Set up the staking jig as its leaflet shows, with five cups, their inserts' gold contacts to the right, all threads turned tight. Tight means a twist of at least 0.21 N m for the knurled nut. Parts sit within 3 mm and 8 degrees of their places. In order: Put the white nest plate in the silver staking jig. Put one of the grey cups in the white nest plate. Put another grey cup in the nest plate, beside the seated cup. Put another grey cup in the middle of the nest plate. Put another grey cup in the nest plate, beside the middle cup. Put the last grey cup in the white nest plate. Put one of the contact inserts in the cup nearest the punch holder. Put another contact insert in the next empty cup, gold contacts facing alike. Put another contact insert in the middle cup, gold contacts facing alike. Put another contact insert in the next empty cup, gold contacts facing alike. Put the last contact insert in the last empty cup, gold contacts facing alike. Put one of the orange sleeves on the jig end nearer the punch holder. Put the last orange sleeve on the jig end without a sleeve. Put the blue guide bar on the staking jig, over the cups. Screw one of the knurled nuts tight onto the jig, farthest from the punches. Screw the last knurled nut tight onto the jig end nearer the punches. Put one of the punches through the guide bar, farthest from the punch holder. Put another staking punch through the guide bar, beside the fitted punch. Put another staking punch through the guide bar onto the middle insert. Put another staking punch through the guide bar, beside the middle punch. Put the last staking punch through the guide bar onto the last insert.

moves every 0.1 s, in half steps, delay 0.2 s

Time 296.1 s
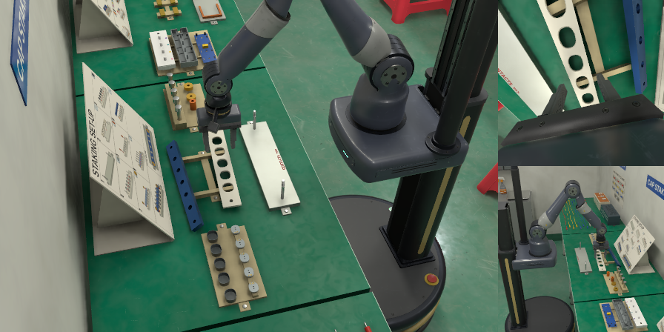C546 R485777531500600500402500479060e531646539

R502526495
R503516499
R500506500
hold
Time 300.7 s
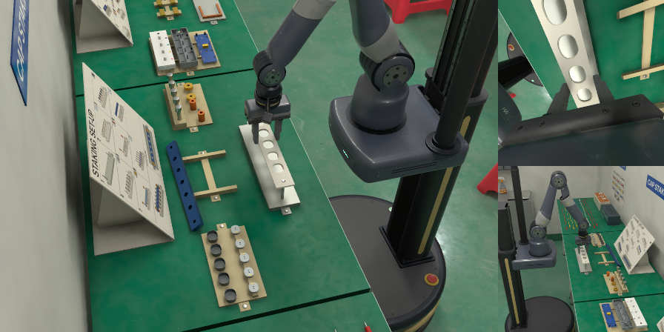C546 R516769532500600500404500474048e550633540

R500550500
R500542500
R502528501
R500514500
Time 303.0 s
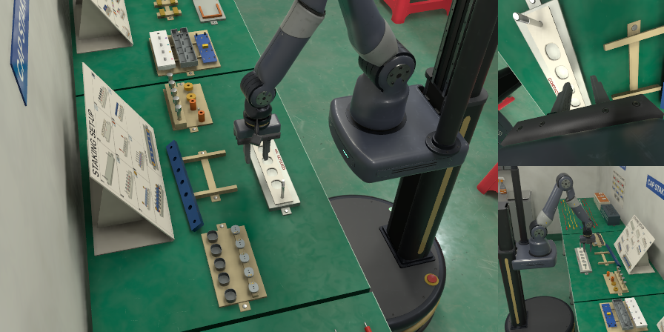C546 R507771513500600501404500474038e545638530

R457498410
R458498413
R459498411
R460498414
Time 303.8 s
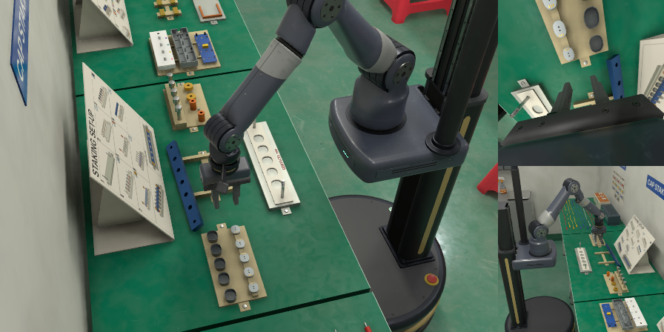C546 R489772473500600500404500473038e537653510

R480512458
R490510478
R497504492
hold
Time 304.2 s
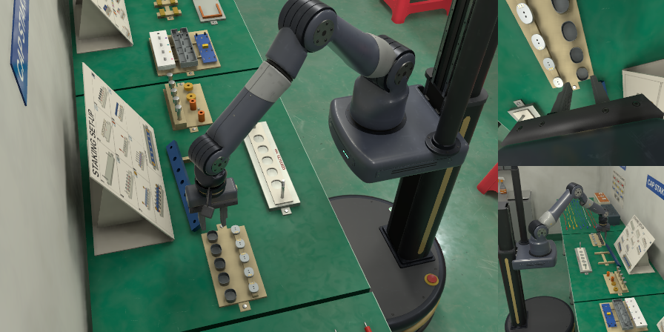C546 R484774463500600500404500473038e534660504

hold
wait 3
R500498504
hold
hold
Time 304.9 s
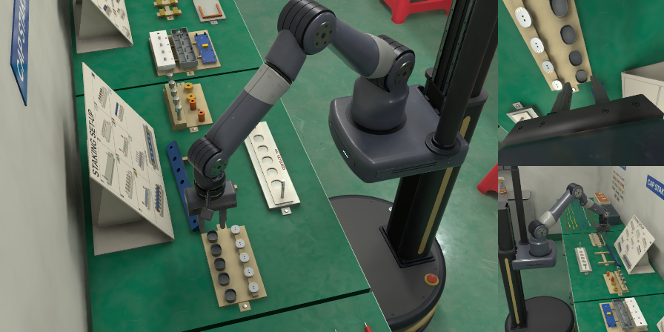C546 R484774462500600500404500473038e534660504

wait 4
R501504503
R501514503
R501526503
R499532502
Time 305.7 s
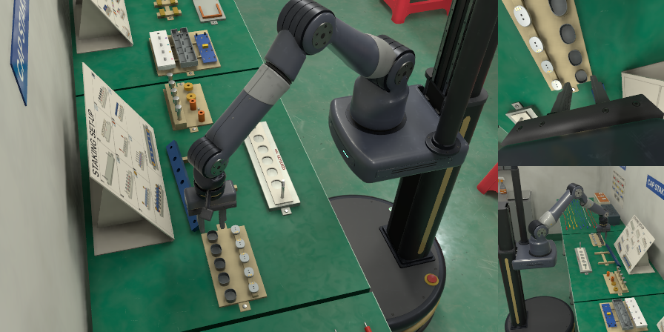C546 R483777463500600500404500473038e533661503

R499530502498500499500
R501522503
R501510503
R502502501
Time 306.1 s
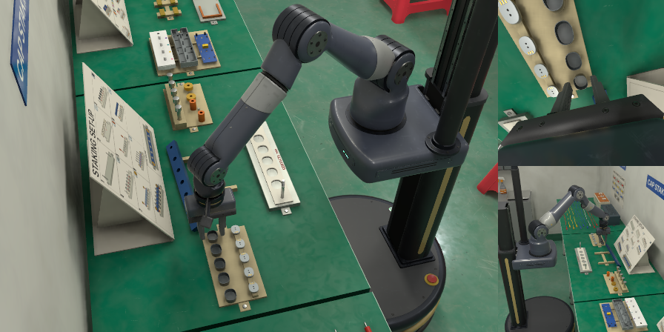C546 R483782463500600499404500473038e531665502

R502500501
R502500501500500500462
R501498503
hold
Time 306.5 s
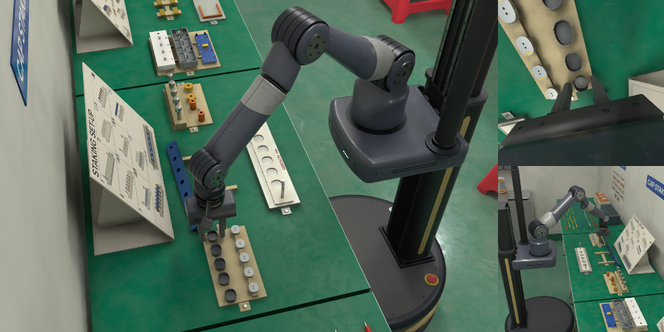C546 R483783462500600499404500473035e531665502

hold
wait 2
R503482503
R505460504
R513438515
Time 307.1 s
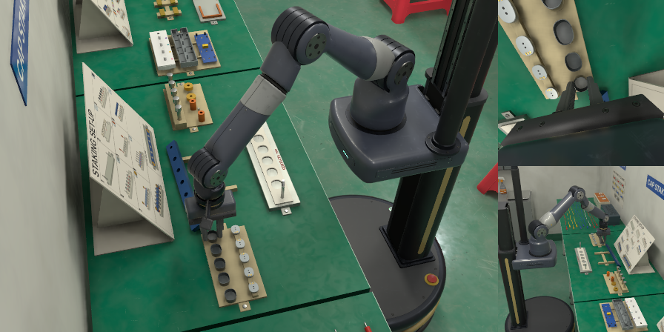C546 R483783463500600500404500473025e531664502

R527424528
R545430547
R558450562
R566472572
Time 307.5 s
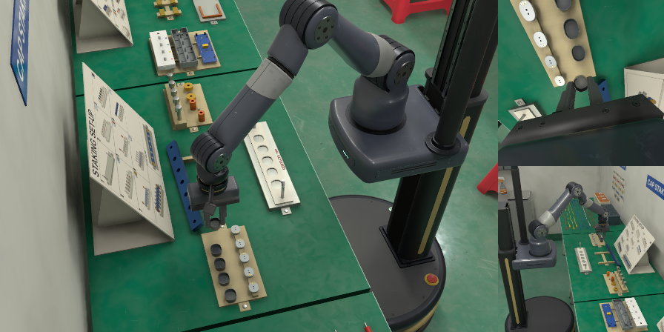C546 R487769467500600499404500473025e539652509

R573488577502502501500
R576496579
R574498578
R575500581
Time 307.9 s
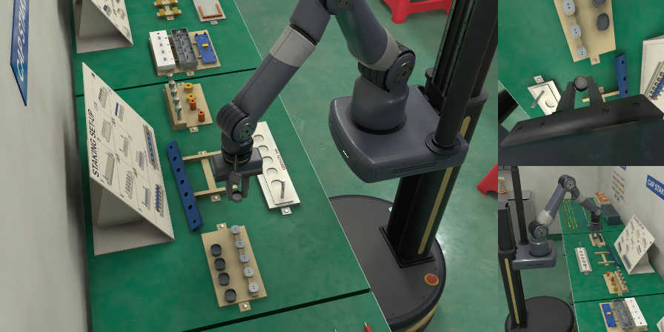C546 R502764482499600500404499474025e549640518

R573504577
R561524568
R548544553
R532552532
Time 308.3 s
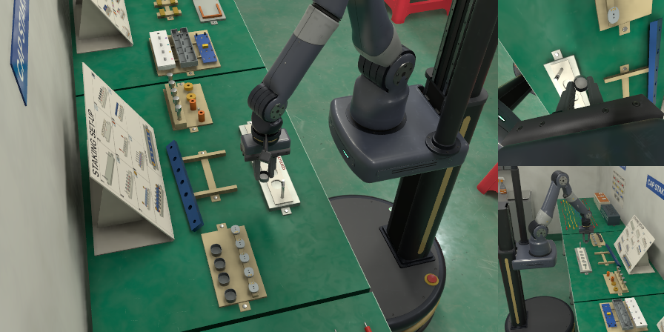C546 R519766501499600500404499474025e556634526

R517548516
R506530507
R501514503
hold
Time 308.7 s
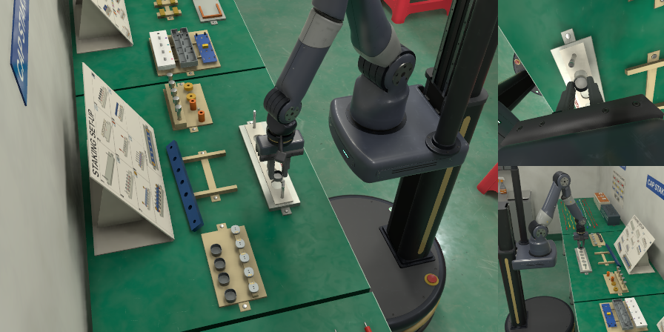C546 R524775505500600500403500474025e550638523

hold
hold
hold
hold
R498500499
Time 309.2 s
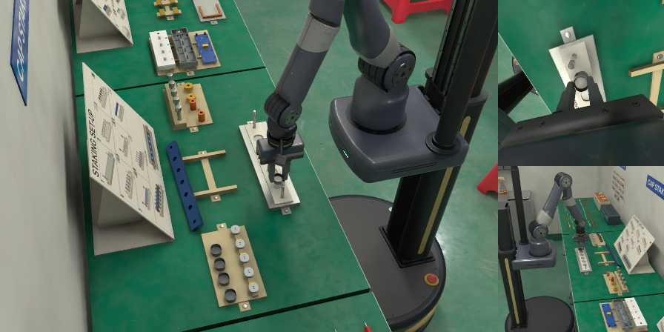C546 R524776505500600500404500474025e550638522

hold
hold
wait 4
R501506503
R500512504
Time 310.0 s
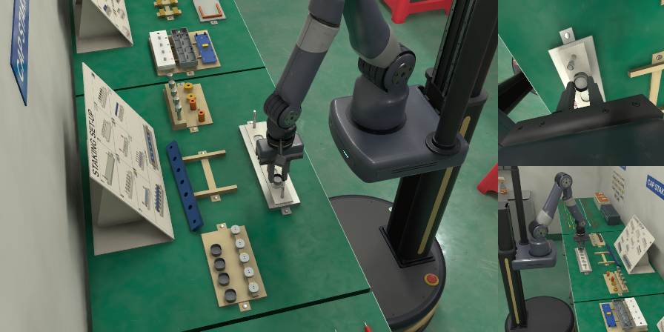C546 R524776505500600500404500474025e549638522

R500514504
R501512503
R502512501
R502510501
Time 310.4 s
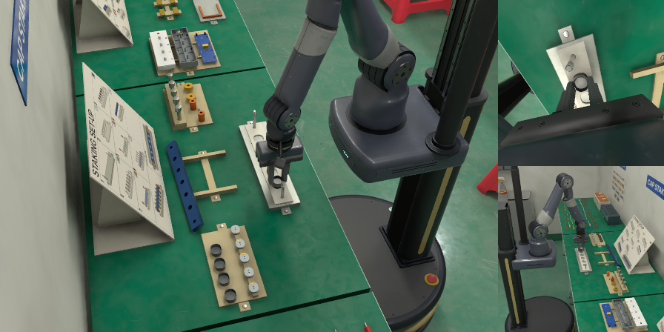C546 R524779505500600500403500474025e547640521

R501506503
hold
hold
R500500500500500500511
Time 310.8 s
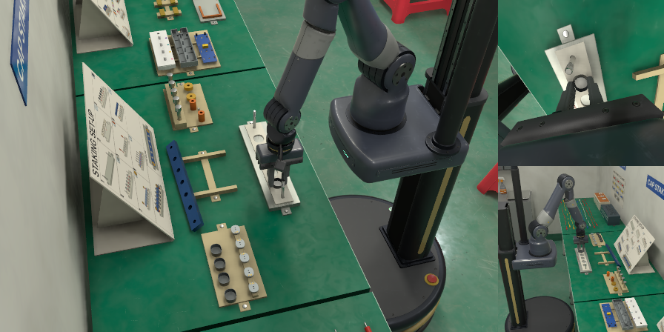C546 R524781505500600500403500474025e546641520

hold
hold
hold
hold
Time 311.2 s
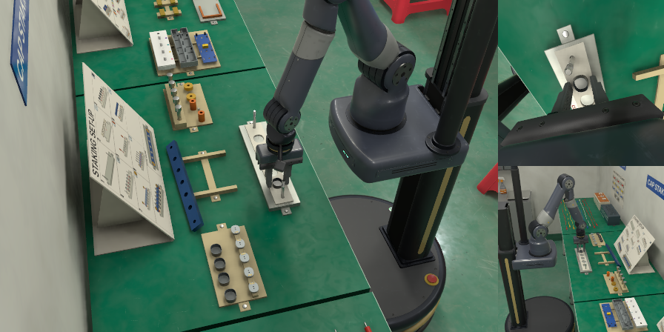C546 R524781505500600500403500474036e546641520

hold
R499484502
R498464499
R495440491
R486424478500500500503
R472430461
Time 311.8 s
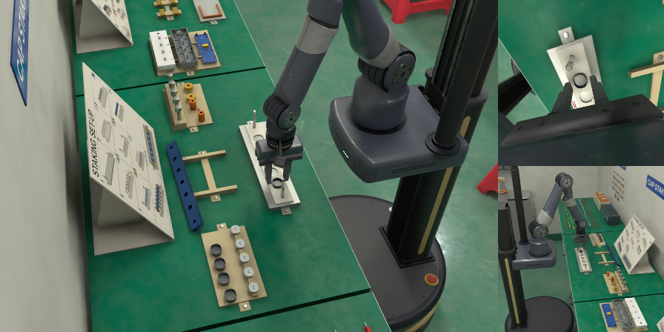C546 R523773504499600500404499474036e552637523

R458446443
R448464430
R443482423
R442494421
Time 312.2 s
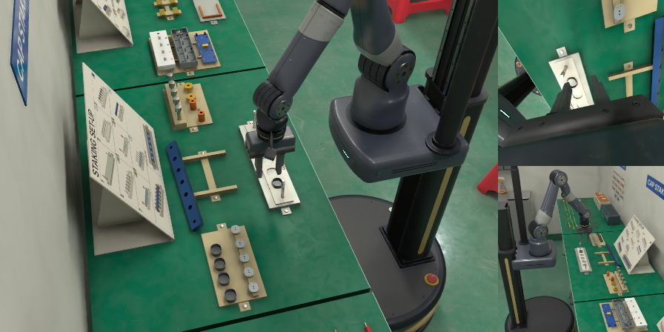C546 R514761492499600500403500474039e556635523

R441498418
R441500418
R443500419
R442506421
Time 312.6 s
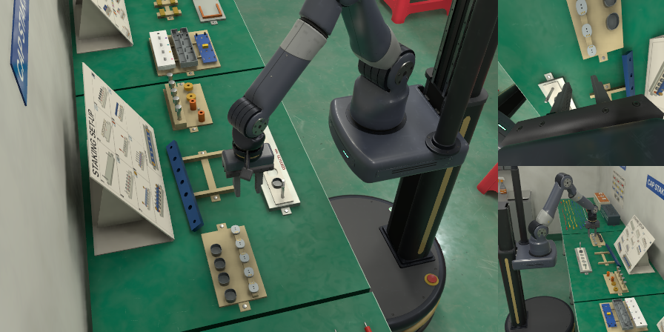C546 R501760474500600501404500474039e548643514

R445518424498500499500
R454542437
R465562451
R478560470
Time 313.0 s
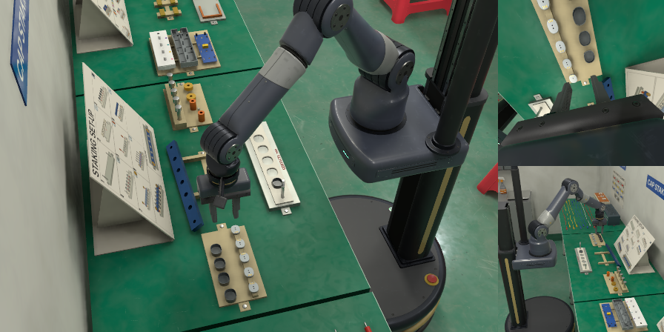C546 R489765457501600500404501474039e539655503

R489548486
R497528497
R502512501
R501502503
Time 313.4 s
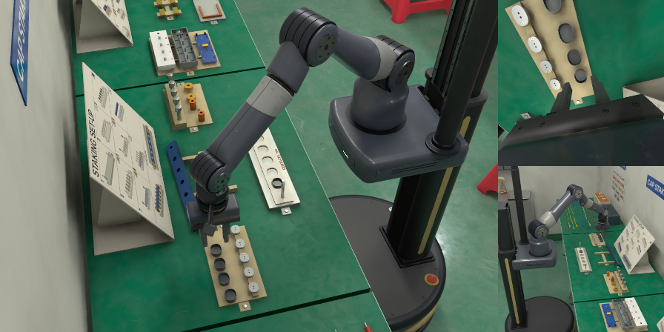C546 R486776453501600500404501474039e535664498

hold
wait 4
R503496503
hold
hold
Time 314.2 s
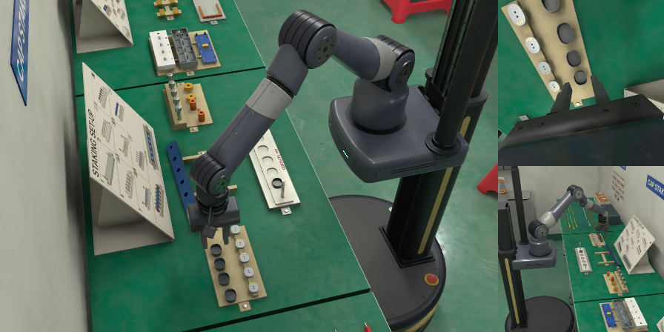C546 R486777453500600500404500474039e535664498

hold
R502510501500498500500
R504520502
R504524502499498502500
R501524503
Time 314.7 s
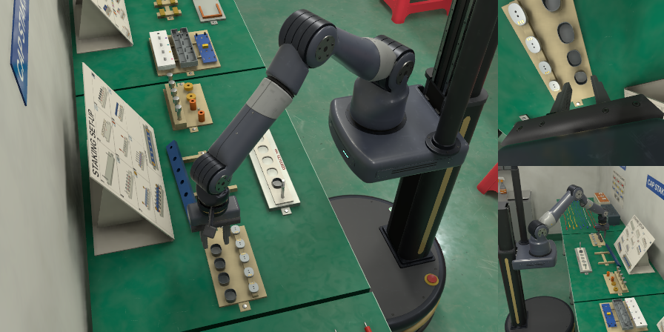C546 R486778453500600500404500473039e534666497

R501516503
R501504503
hold
R501498503500500500461
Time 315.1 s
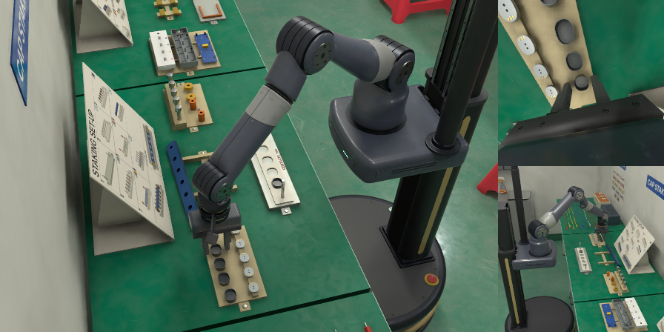C546 R486783453500600500404500472039e533668497

hold
hold
hold
hold
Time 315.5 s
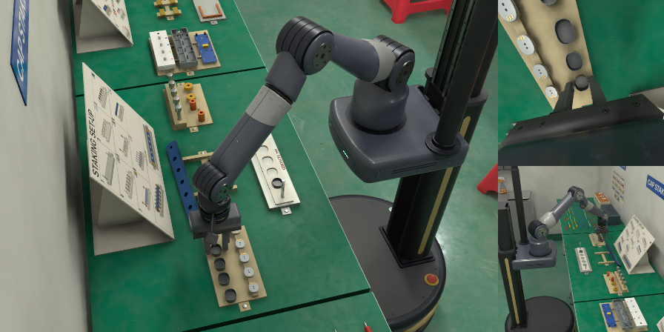C546 R486783453500600500404500472026e533668497

hold
R503482503
R505464509
R517454530
R530456555
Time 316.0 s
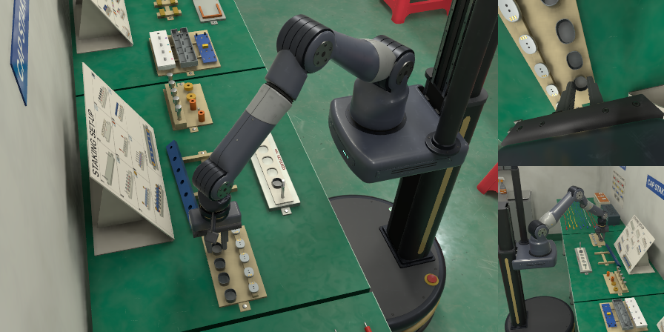C546 R487778454500600500404500472025e534665498

R540470576
R547486585
R550494593501502498500
R553498597
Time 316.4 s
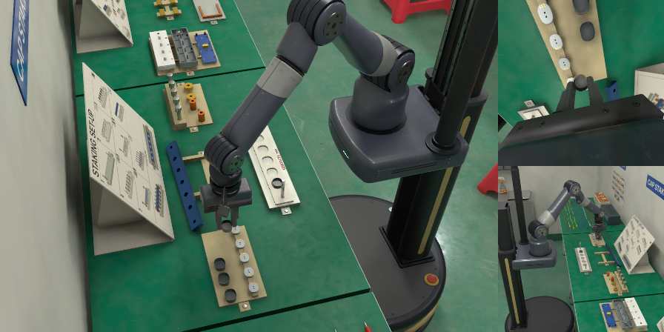C546 R495773468499600499404499472025e540652507

R553500597
R552500594
R552498594
R551500596502502501500
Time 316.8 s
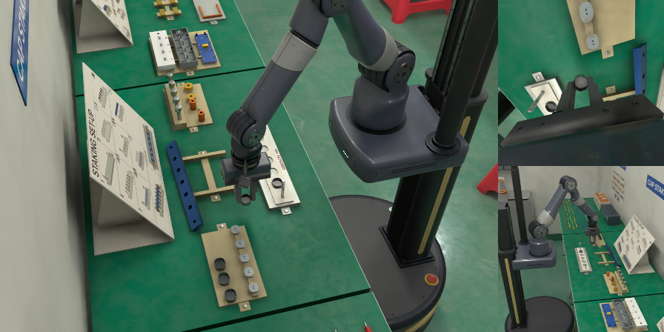C546 R506773489500600499404500473025e545643517

R551502596
R549506590
R538512570
R526516549
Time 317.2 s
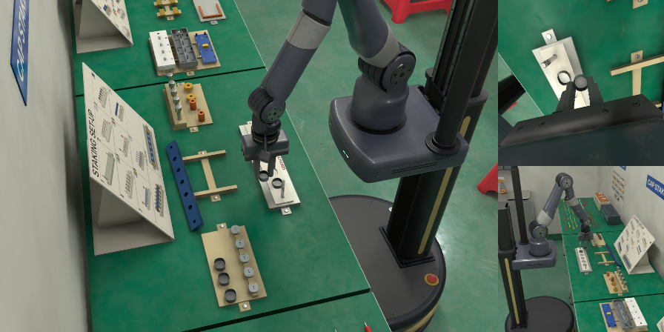C546 R517773509500600500403499474025e548637527

R514512528
R506506511
R503502503
hold
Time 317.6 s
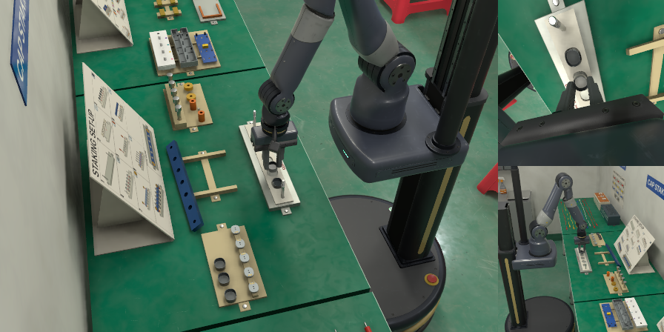C546 R521776516500600500403500474025e547637529

hold
hold
hold
hold
R500500500
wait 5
R499506502
R499512502500502500500
R499514502
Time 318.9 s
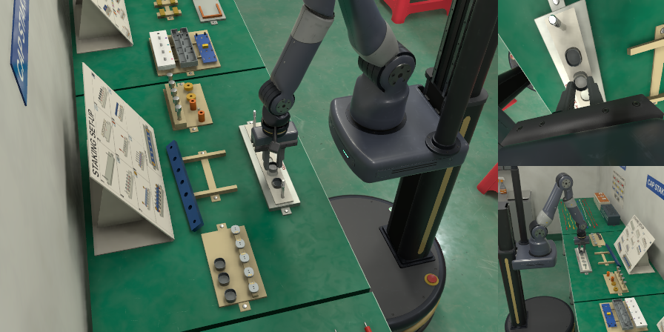C546 R521776516500600500403500474025e546638529

R499512502
R501512503
R502512501
hold
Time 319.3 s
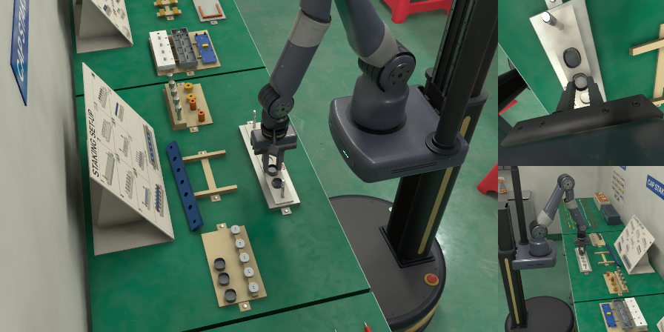C546 R520779517500600500403500475025e544640527

hold
R500502500500500500511
hold
hold
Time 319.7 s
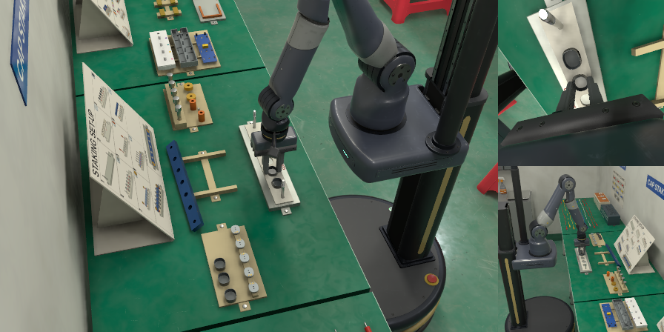C546 R520780517500600500403500475025e543640527

hold
hold
hold
R500482500
R498464495
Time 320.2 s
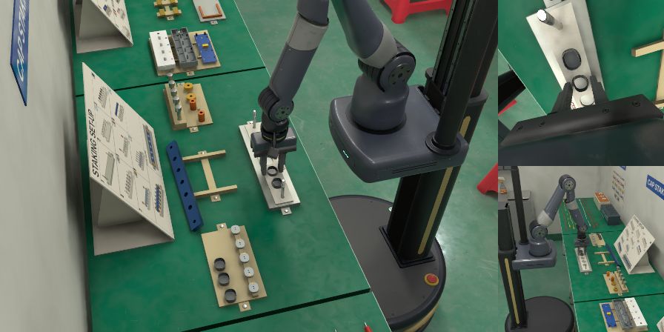C546 R520781516500600500403500475036e543641527

R491454476500500500503
R480450451
R471466429
R464484415
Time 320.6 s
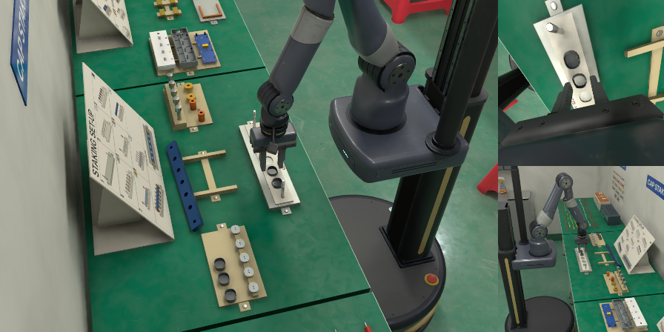C546 R519773512500600501403500475036e550636528

R459494407498498499503
R459496407
R458498404
R460498405
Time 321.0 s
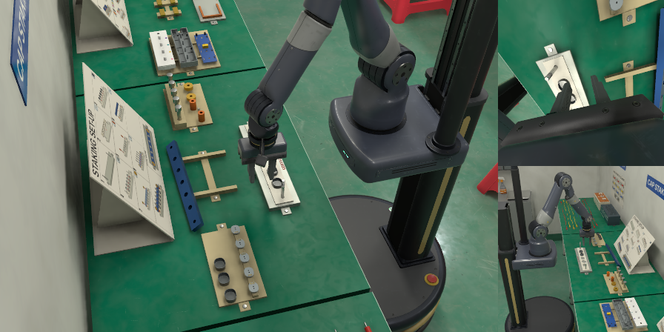C546 R510769493500600500403500474039e548640519

R460498405
R460498405
R459500402
R460500405
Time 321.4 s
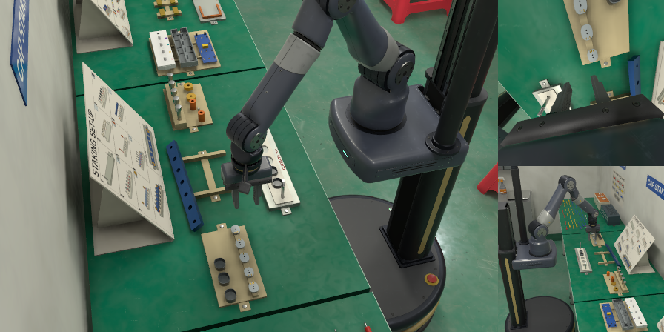C546 R501769472500600501403500474039e544649508

R459508407497498501500
R463516413
R473526435
R484528462
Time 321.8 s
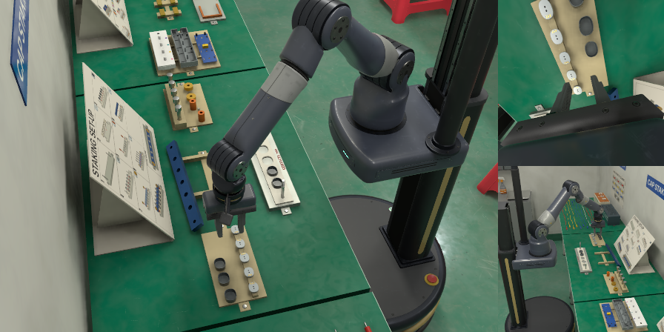C546 R491772448500600500404500473039e539661497

R493520486
R497510497
hold
R501500503500500500500
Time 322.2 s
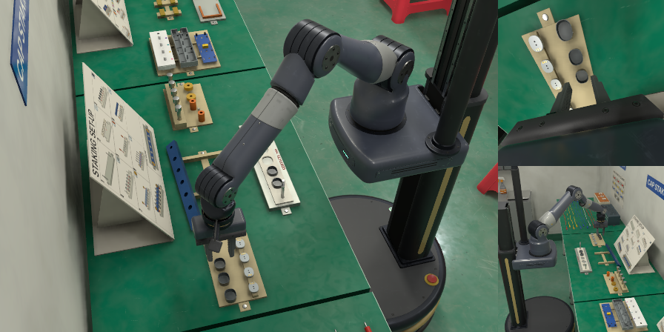C546 R489776443500600500404500473039e537668493

hold
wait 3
R503496503
hold
hold
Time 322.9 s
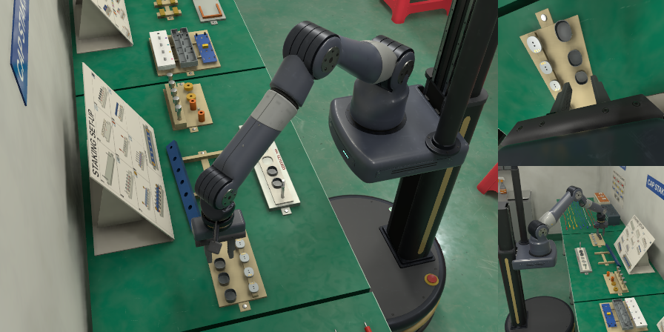C546 R489777443500600500404500473039e537668493

hold
R500508500
R500520500
R499528502500498500500
R499524502
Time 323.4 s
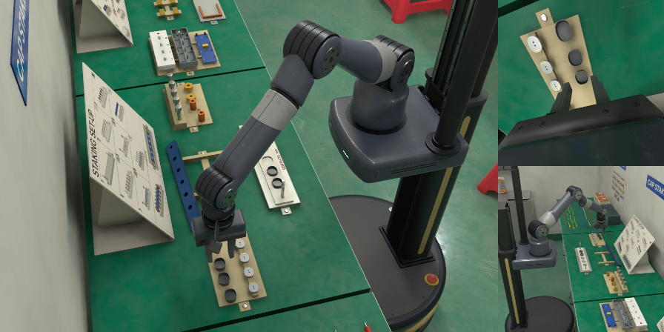C546 R489778442500600500404500473039e536669492

R501516503
hold
R502500501
R502498501500500500461
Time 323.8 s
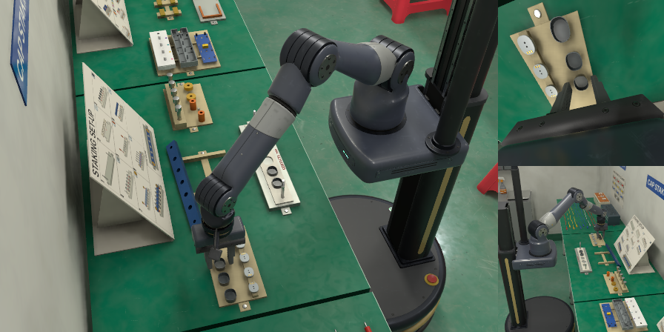C546 R489783443500600500404500472039e535671491

R501498503
hold
hold
hold
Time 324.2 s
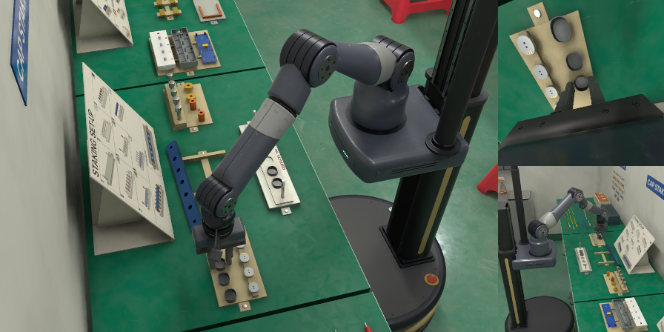C546 R489783442500600500404500472026e535672491

hold
R503484503
R504468511
R512454532
R521452556
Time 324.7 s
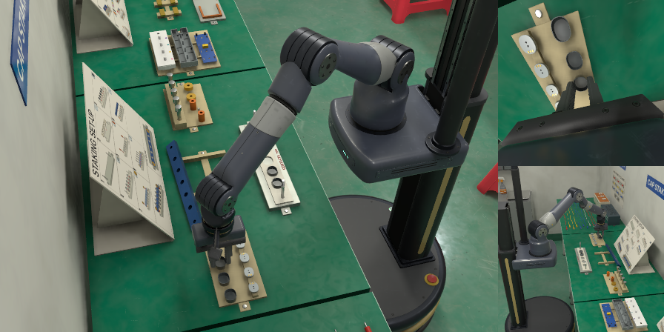C546 R489780443500600500404500472025e536669493

R527464576
R531478591
R532490594500502500500
R534496595
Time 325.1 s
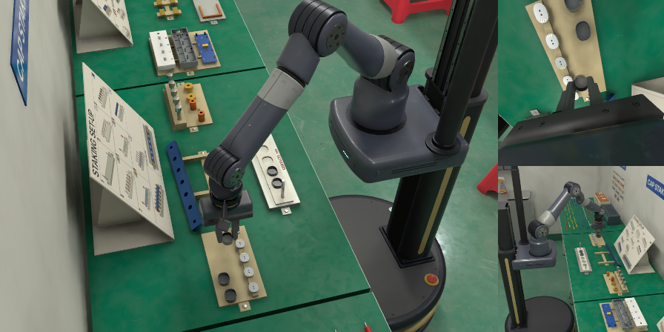C546 R494772459500600500404500472025e540655502

R534500595
R533500596
R534500599
R533498596
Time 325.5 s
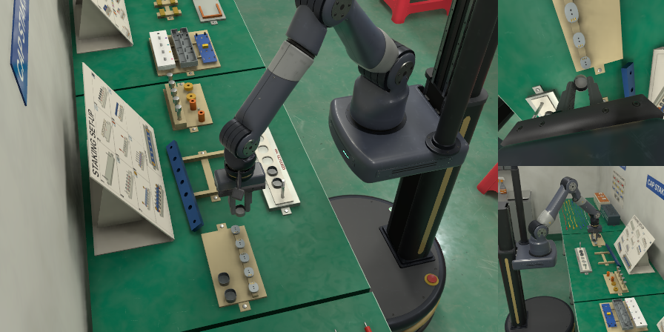C546 R502772480500600499404500473025e543646513

R532498594
R533500596502502501500
R534500599
R534500595
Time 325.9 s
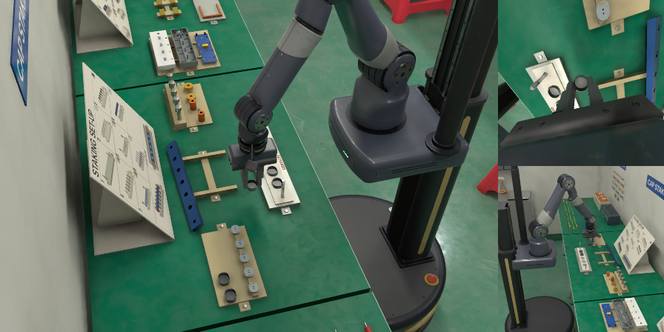C546 R509772501500600499403500474025e546640523

R532506594
R529512590
R522516567
R516520542
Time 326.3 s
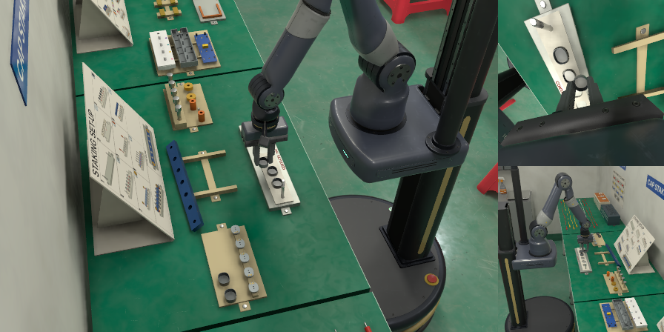C546 R516773521500600499403499474025e547636534

R509516524
R504506511
hold
R500500500
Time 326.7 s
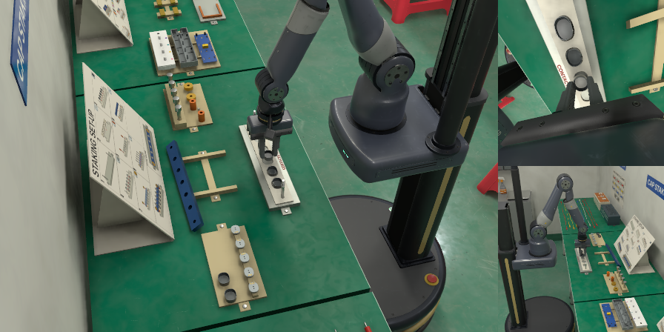C546 R518776528500600500403500474025e545637536

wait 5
R500500500
hold
hold
hold
hold
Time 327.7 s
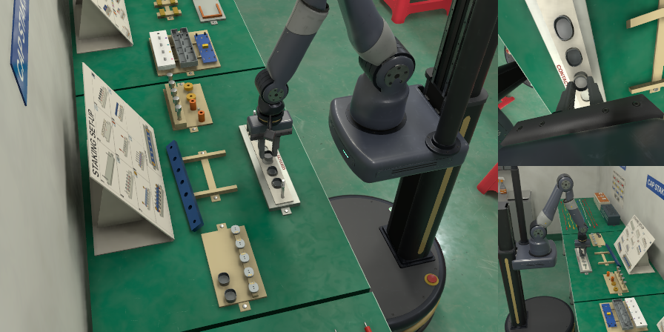C546 R518776527500600500403500474025e545637536

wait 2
R500506500
R500512500500502500500
R499514502
R499512502
R502510501
R502510501
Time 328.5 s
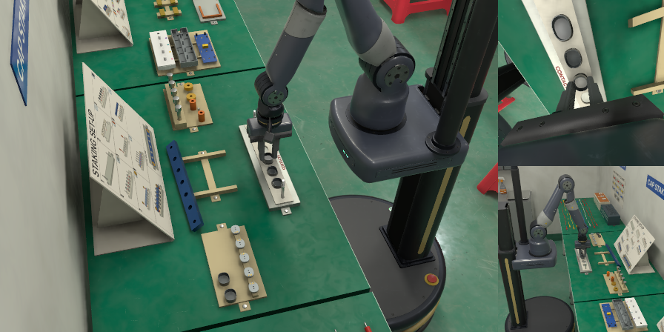C546 R518779527500600500403500475025e542639535

hold
hold
R500502500500500500511
hold
